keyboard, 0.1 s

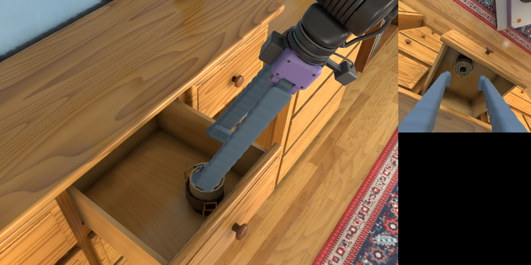R 22 598 484, -41 91 12, -25 1 -97, 97. Camera 793, -1 74 67, 100 1 0

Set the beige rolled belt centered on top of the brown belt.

> r11 s5
